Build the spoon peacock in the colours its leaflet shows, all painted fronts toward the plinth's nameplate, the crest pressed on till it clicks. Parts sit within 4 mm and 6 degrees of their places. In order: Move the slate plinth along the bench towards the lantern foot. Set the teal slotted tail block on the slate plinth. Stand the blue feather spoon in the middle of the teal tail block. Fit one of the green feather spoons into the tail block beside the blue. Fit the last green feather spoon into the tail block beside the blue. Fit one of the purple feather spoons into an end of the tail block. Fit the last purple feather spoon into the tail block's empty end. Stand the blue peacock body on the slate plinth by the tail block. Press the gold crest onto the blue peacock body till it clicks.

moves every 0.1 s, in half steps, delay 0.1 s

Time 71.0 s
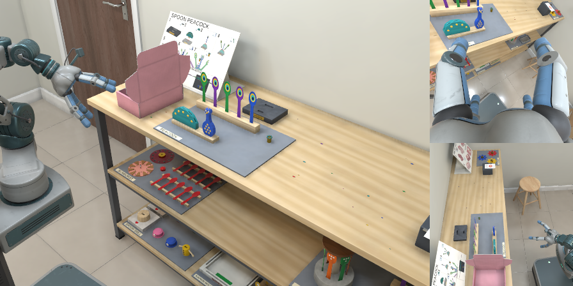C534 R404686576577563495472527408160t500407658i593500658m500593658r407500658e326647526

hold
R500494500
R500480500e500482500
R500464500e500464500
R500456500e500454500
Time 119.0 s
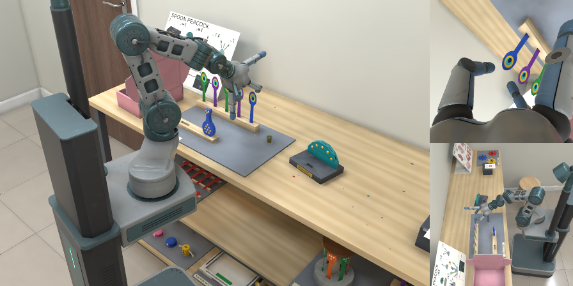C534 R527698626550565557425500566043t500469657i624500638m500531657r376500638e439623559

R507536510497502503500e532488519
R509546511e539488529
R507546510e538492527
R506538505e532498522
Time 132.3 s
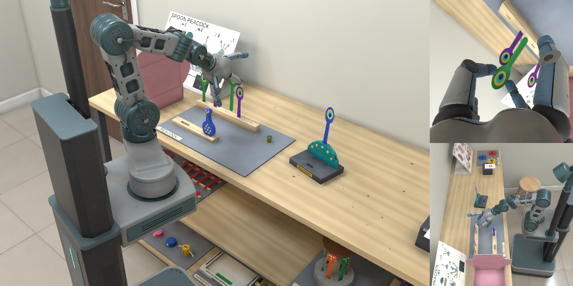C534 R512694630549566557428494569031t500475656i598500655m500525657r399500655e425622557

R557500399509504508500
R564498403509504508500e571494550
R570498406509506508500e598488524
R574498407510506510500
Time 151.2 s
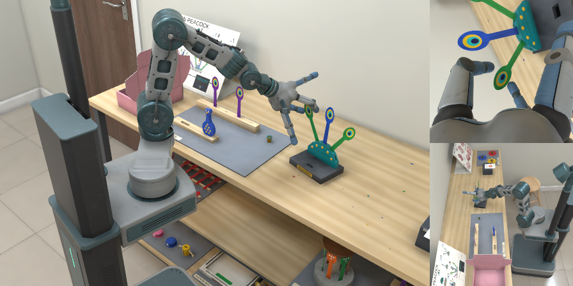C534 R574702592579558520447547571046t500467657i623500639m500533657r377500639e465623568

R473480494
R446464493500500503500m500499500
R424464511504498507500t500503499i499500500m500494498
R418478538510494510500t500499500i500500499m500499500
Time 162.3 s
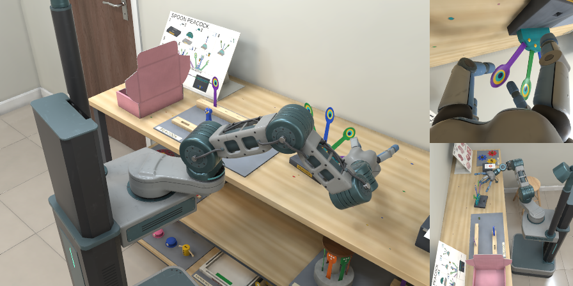C534 R610717544529537588467417545042t500469657i606500652m500530657r394500651e543656490

Ri511500491r489500492
Rr491500492
Rr494500495
R497498494i502500498
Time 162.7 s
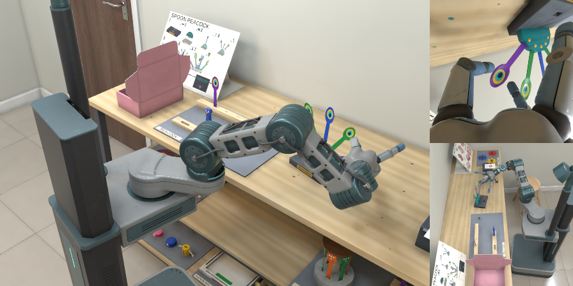C534 R610717544529537588467417545045t500468657i621500640m500532657r379500641e543656490

R486484468
R473468447499500499500t500499500i501500499m500499500
R453456474494500495500t500502499i499500501m500495498r501500501
R433450527490498490500t500499500i501500500m500499500r500500499
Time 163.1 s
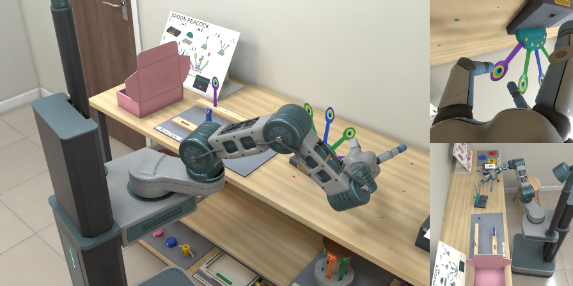C534 R607714538529537588467418546045t500468657i623500638m500532657r376500638e540653486

R425450567487494488500t500503500i499500501m500496499r501500501
R426454576486494489500t500505498i495500505m500492497r504500504
R429460578486494489500t500508497i493500506m500488495r507500506
R426462581486494489500t500498501i502500498m500504501r499500499
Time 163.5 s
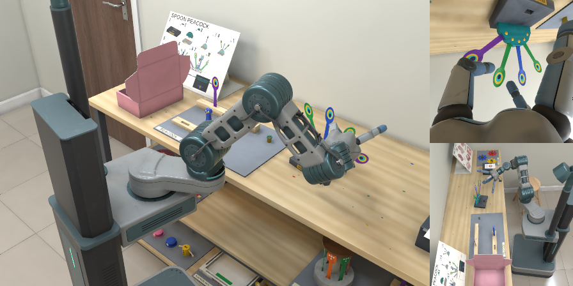C534 R593704548531542585459425552038t500470656i622500640m500527656r377500639e527635497

R424468583486496489500m500508503
R424472583487496488500
R423478584487494488500i502500498
R427484580487494490500
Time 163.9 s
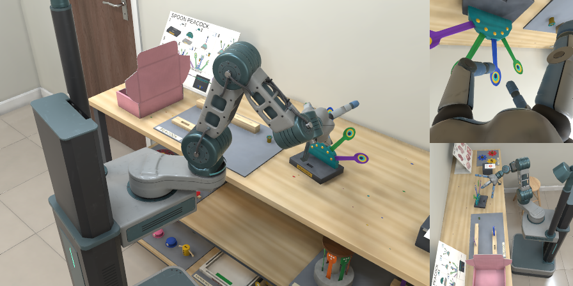C534 R577697565533547582452434558041t500469657i623500638m500530657r377500639e509623513

R446490559490496493500
R467494538493498496500e450498521
R478498526494498497500e460500487
R478498523496498496500e464500460
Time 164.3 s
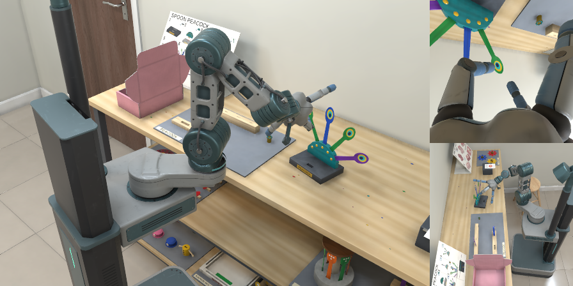C534 R565695578534552579446442561043t500469657i624500638m500531657r376500639e493621524

R475496523496498496500e465502447
R474494525496498496500e468502456
R468494533496498496500e465502461
R456494546493498493500e462504459
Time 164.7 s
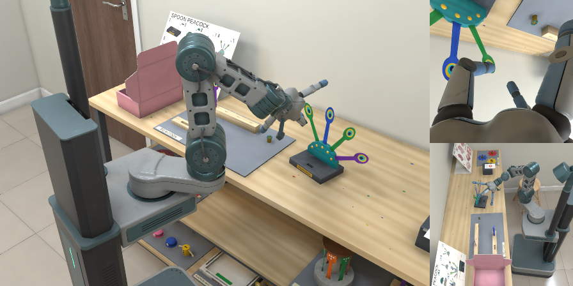C534 R560694583535553577444446562043t500469657i624500638m500531657r376500638e485621516

R446492557490498490500e463508454
R437490567488496489500e475510451
R429490578486496489500e496512455
R424490583486496489500e519512468
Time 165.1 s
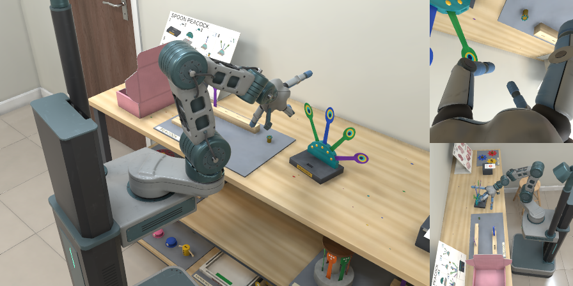C534 R550693595536556574440453565043t500469657i624500638m500531657r376500638e479622506

R422488583487496488500e545508490
R422488583485498486500e564500519
R423490584485498486500e565490556
R423494587485496486500e551486586
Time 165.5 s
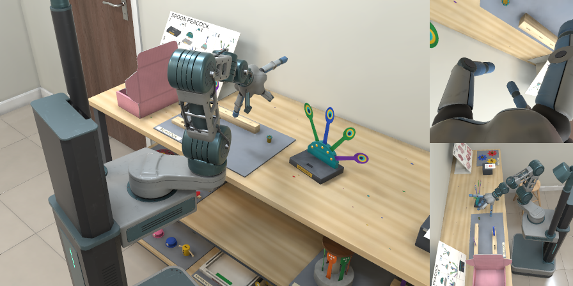C534 R534691612539560570434465567043t500469657i624500638m500531657r376500638e487624504

R422500586485496486500e524486608
R422506583485498486500
R423510584485496486500
R425518586487496488500
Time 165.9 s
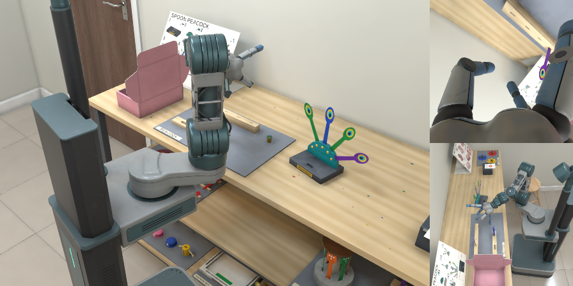C534 R517690630543563564430479568043t500469657i624500638m500531657r376500638e493621525

R424522583488496486500
R427524577488498486500
R431524573487498488500
R446520559490498490500
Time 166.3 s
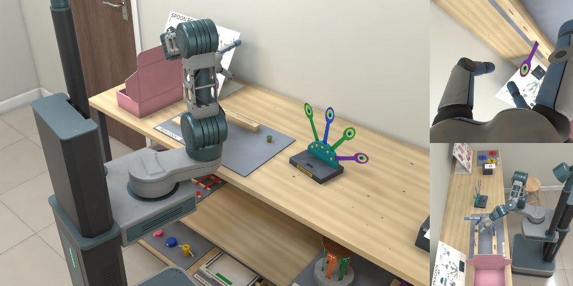C534 R502695647548565559427492568043t500469657i624500638m500531657r376500638e484622550

R460514542494498495500
R478508523498498496500
hold
hold
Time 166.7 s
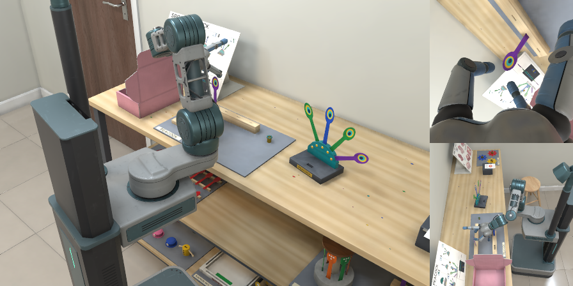C534 R493698657551566556426500567043t500469657i624500638m500531657r376500638e476624563

hold
R503520506499498501500
R507540510
R512548511499500501500
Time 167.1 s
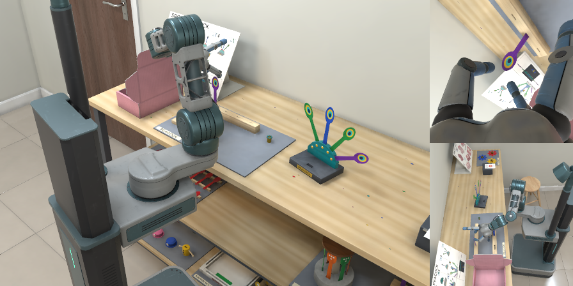C534 R493700657550566556425500567043t500469657i624500638m500531657r376500638e475624564

R509544508
R506536505
R504528504
R501516501
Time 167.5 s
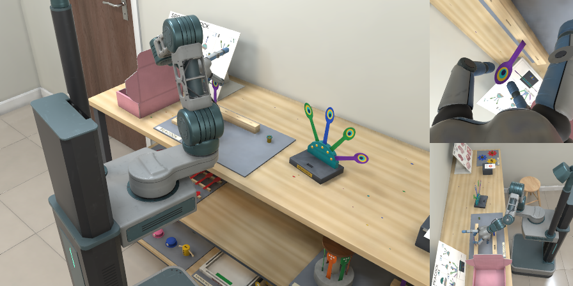C534 R495709659550567556426500567043t500469657i624500638m500531657r376500638e474626569

R500506500
hold
hold
Rt500511500m500489500
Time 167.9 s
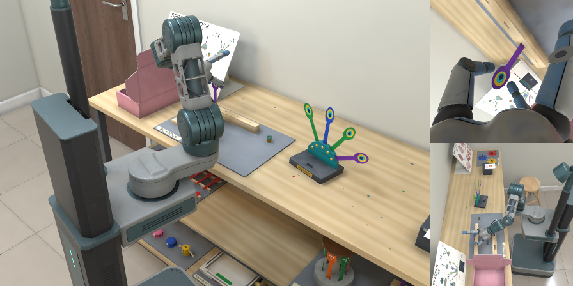C534 R495711660550567556425500567043t500469657i624500638m500531657r376500638e474627570

Rt500512500
Rt500501500m500498500
Rt500502498i497500503m500494497r503500502
Rt500504497i494500505m500490495r507500506
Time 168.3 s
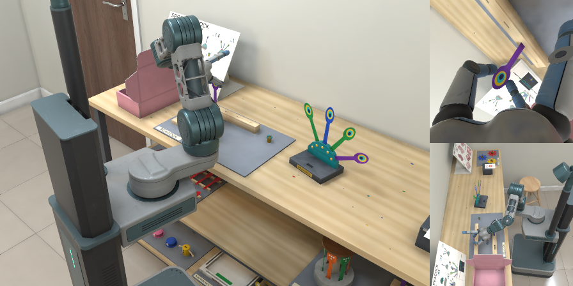C534 R495711660550567556425500567034t500474658i624500638m500527658r376500638e474627570

Ri493500506m500491496
Rt500506498i493500505m500491497r507500505
Ri493500505r507500505
Ri493500505r507500505
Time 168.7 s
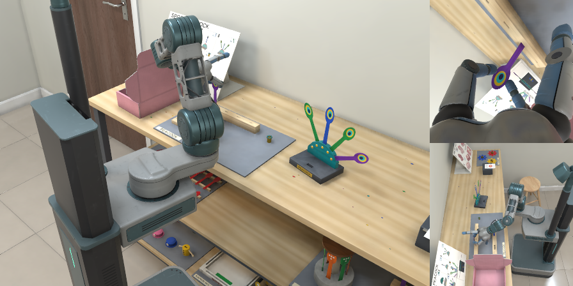C534 R495711660550567556425500567031t500475657i616500644m500525657r384500645e474627570

Ri493500505r507500505
Ri493500505m500491496r507500505
R500486500i493500504r507500504
R500460500i493500504r507500504
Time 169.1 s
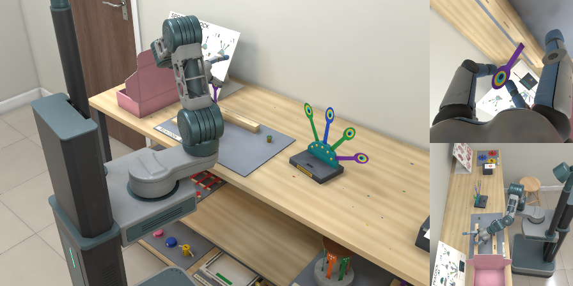C534 R495711660550567556425500567031t500475657i608500650m500525657r392500651e474627570

R508438494497502497500i492500504r507500504
R522426482493502493500i493500504r507500504
R541444465485504486500
R564482444478506479500
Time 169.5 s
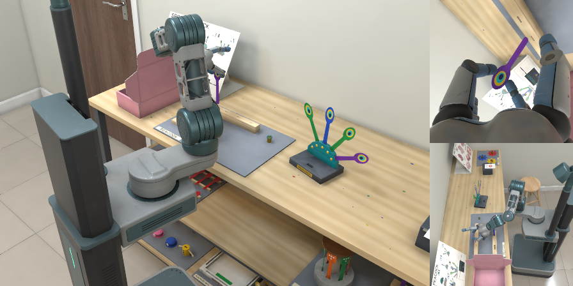C534 R498698657552567553426505567031t500475657i600500655m500525657r400500655e476624565

R575514433472508474500
R579522428471508473500
R579522428471508473500
R580522427471508473500
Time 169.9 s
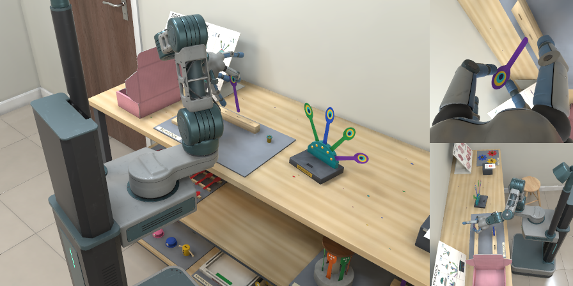C534 R514700643566565537432531567031t500475657i598500656m500525657r402500656e478624563

R579522428471508473500
R577522430471508473500e502516518
R577522430471508473500
R577522427471508473500
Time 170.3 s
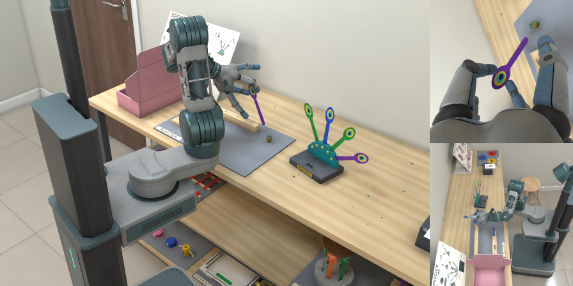C534 R531704627580556520444557561031t500475657i598500656m500525657r402500656e479625565

R577522427472508474500
R577522430474508472500
R580520444477508475500
R577520474483506484500
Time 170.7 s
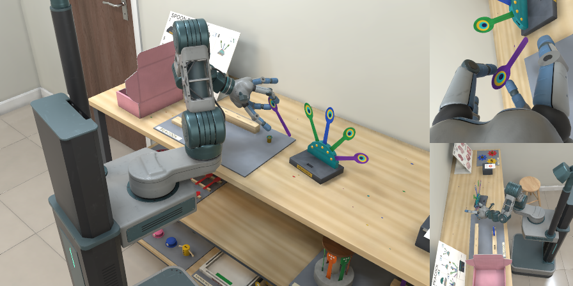C534 R548708611591542506461578549031t500475657i598500656m500525657r402500656e480629571

R568518492491502492500
R552516497497500497500
R531512499
R513506501
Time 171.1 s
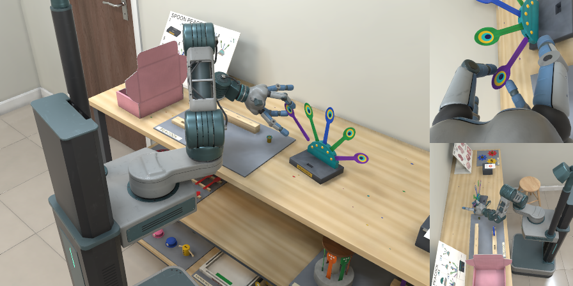C534 R561712609593537501466583545031t500475657i598500656m500525657r402500656e485634578

hold
hold
R500500500
R503502497
R504504496
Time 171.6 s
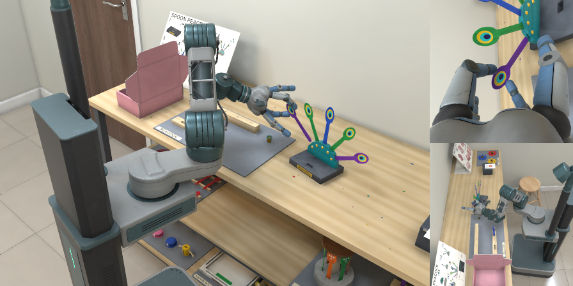C534 R562712609593537502466583545031t500475657i598500656m500525657r402500656e486635579

R504506493
R504506493
R507506493
R507508493
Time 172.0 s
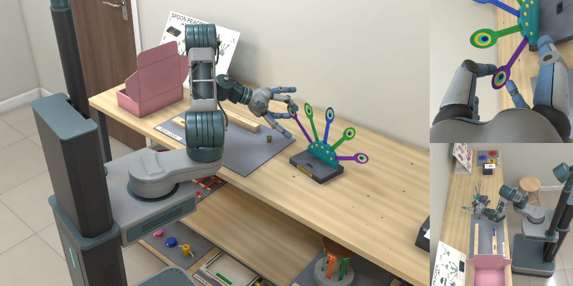C534 R563713608593537502466583545031t500475657i598500656m500525657r402500656e487635579

R505508491499502499500
R504506493
R504506493
R505506491
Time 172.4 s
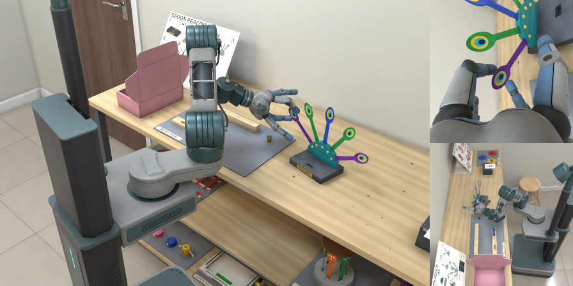C534 R564715606593537501467583545031t500475657i598500656m500525657r402500656e487636580

R507506493
R505506494
hold
hold
